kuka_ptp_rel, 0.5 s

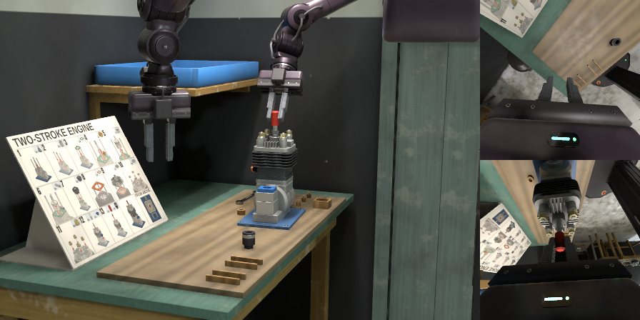R joints 93 67 -119 101 -46 26 -146, 444 -231 271, -3 57 -82, -100 -5 0, 18. L joints 97 44 -121 89 -59 6 -97, 523 252 245, 4 -6 -100, -79 -61 0, 26. Torso joints 919. Base. Camera -92 1473 475, 34 -92 -17, -94 -35 0

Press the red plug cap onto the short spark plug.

R: PTP_REL {A1 0.03, A2 -0.14, A3 -0.01, A4 -0.10, A5 -0.10, A6 0.04, A7 0.05}
R: GRIP(31.9)
L: PTP_REL {A1 -0.01, A2 -0.04, A3 0.00, A4 -0.05, A5 -0.01, A6 0.03, A7 0.00}
